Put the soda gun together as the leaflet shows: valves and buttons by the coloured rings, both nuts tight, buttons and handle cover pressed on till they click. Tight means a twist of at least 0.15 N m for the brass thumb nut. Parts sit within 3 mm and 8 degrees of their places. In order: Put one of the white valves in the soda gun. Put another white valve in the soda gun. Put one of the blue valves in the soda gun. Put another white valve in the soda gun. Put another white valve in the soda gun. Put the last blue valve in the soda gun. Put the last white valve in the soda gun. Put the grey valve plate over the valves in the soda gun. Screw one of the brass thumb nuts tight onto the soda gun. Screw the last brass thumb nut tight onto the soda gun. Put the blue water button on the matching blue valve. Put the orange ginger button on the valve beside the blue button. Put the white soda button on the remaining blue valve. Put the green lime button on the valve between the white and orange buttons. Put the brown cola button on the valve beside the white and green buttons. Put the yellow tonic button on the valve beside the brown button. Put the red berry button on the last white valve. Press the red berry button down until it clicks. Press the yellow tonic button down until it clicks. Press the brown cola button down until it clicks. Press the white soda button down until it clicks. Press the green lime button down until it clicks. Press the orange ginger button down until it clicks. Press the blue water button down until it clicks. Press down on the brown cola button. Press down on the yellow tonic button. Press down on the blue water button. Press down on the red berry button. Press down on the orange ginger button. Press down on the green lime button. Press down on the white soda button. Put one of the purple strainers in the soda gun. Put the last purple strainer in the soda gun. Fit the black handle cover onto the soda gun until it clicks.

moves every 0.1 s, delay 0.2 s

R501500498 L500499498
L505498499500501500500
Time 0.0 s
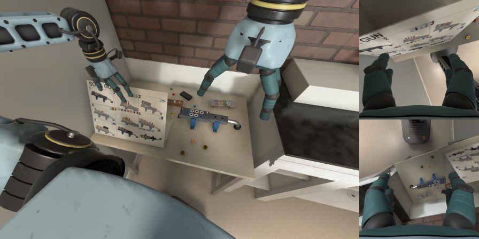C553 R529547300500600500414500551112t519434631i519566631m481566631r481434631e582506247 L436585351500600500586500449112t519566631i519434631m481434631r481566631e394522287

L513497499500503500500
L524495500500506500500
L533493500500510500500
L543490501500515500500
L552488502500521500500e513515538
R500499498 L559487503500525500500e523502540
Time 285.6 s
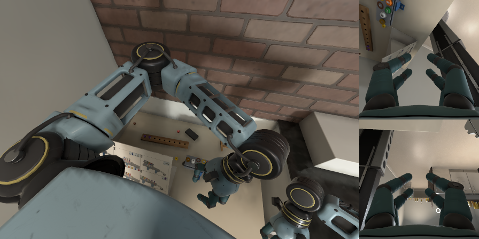C553 R574639227486576437597500478026t518479631i519521631m481520631r481479631e618571200 L517606268467594492523500403030t518523631i519477631m481477631r481523631e483545327

B497500454
B498500463
B498500473
B499500482
B499500491
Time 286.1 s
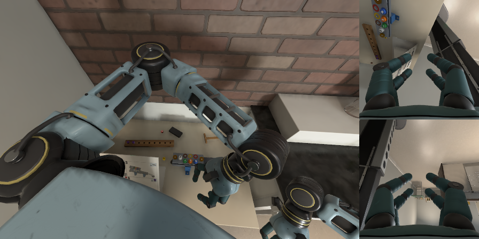C553 R574639227486576437597500478026t518479631i519521631m481520631r481479631e618571198 L517606268467594492523500403030t518523631i519477631m481477631r481523631e484545326

hold
hold
L493500506t500498500i500502500m500502500r500498500
L487500513t500495499i500505499m500506499r500494499
L478500524500501501500t500498500i500502500m500502500r500498500
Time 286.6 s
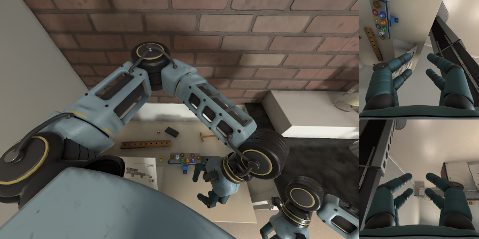C553 R575639227486576437597500478026t518479631i519521631m481520631r481479631e618571200 L518606268467594492523500403030t518523631i519477631m481477631r481523631e483545326

L471499533
L462499544500502502500t500501500
L455499552500502503500
L449500560500503504500
L444500565499503504500
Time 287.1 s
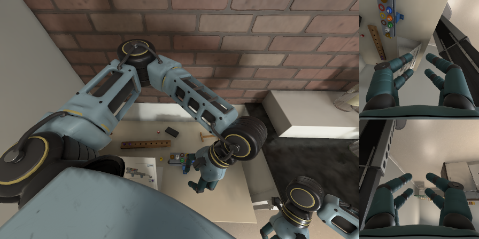C553 R574639227486576437597500478026t518479631i519521631m481520631r481479631e618571200 L511606275466594492522500402025t518520631i519480631m481480631r481520631e471545331

L440504566499504505500e417501498
L436509565499504505500
L433518559500504506500
L431526553500504506500
L429535546500505506500
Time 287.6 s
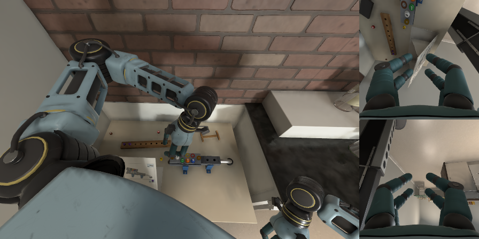C553 R575639227486576437597500478026t518479631i519521631m481520631r481479631e618570199 L490607302462592492518499402025t518521631i519479631m481480631r481520631e440546333

L428540541500505506500
L428544537501505507500
L428545536501505507500
L429546535501506507500
L429546536501506506500
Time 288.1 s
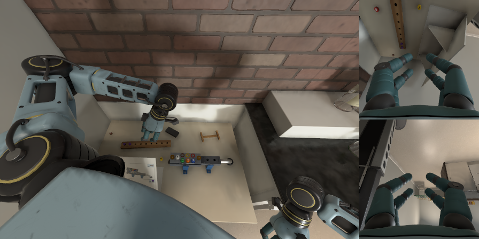C553 R575639227486576437597500478026t518479631i519521631m481520631r481479631e618571200 L466618319456589493513498401025t518521631i519479631m481480631r481520631e414552324

L429546536501506506500
L428545536501505506500
L428545535500505506500
L428545535501505506500
L428546535501505506500
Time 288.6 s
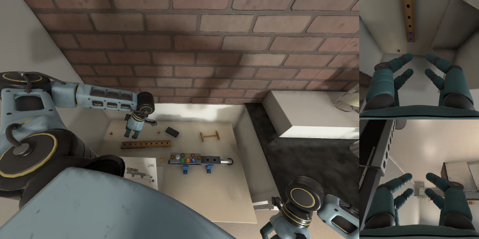C553 R575639227486576437597500478026t518479631i519521631m481520631r481479631e619571200 L437637335448585496507499400025t518521631i519479631m481480631r481520631e402556313

L428546536501505506500
L428546536501505505500
L429545536501505505500
L433542534501505504500
L438539532501504503500
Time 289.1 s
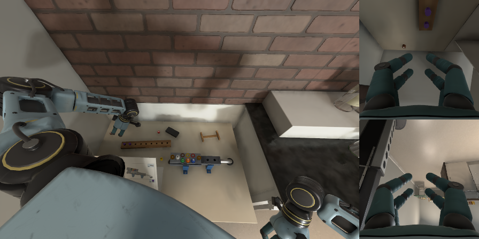C553 R575639227486576437597500478026t518479631i519521631m481520631r481479631e619571200 L410655349441581498502499400025t518521631i519479631m481480631r481520631e401559312

L446534528502503502500
L455529523502503502500
L465522518
L474516514
L484510509
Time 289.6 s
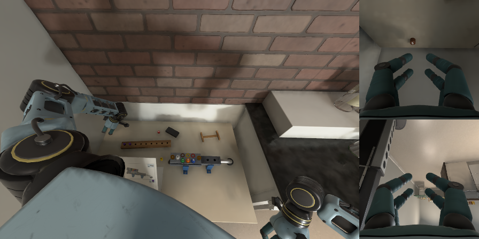C553 R575639227486576437597500478026t518479631i519521631m481520631r481479631e619571199 L386671361438578501498499400025t518521631i519479631m481480631r481520631e408566317

hold
hold
hold
hold
hold
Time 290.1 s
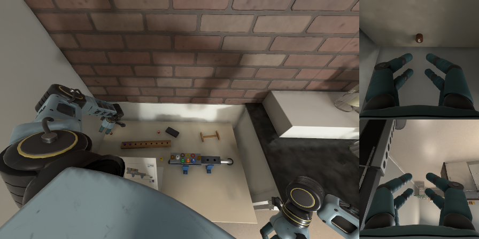C553 R575639227486576437597500478026t518479631i519521631m481520631r481479631e619571200 L379675365437578502496500400025t518521631i519479631m481480631r481520631e412571318

hold
L502499499
L502499498
hold
L501499498
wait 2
L499507499
L498515498
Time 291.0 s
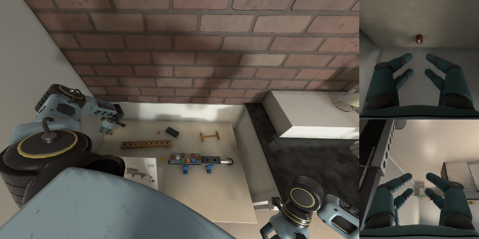C553 R575639227486576437597500478026t518479631i519521631m481520631r481479631e619571200 L380675365437578503496500400025t518521631i519479631m481480631r481520631e412571318

L498521498
L498521498500500501500
L499520498
L500517498
L500514498
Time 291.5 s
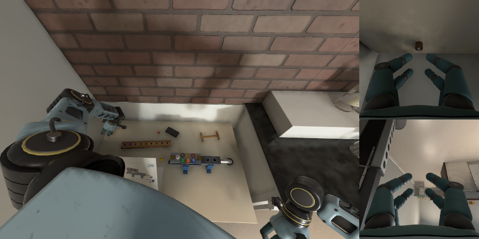C553 R575639227486576437597500478026t518479631i519521631m481520631r481479631e619571200 L379681365437578502496500400025t518521631i519479631m481480631r481520631e415575319

L500510499
hold
hold
hold
hold
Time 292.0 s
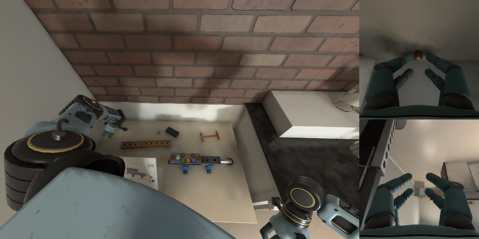C553 R575639227486576437597500478026t518479631i519521631m481520631r481479631e619571200 L379686365437577502496500400025t518521631i519480631m481480631r481520631e420582319

Lt500495500i500504500m500505500r500495500
hold
Lt500495500m500505500r500495500
Lt500495500i500504500m500505500r500495500
Lt500495500i500504500m500505500r500495500
Lt500495500i500504500m500505500r500495500
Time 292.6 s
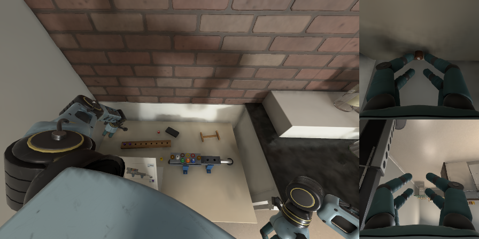C553 R575639227486576437597500478026t518479631i519521631m481520631r481479631e619571200 L379686365437577502496500400018t518517631i519482631m481484631r481516631e420582319

Lt501500500i500499500m500505500r500495500
Lm500505500r500495500
Lm500505500r500495500
Lm500505500r500495500
Lt500498499i500504499m500502498r500497498
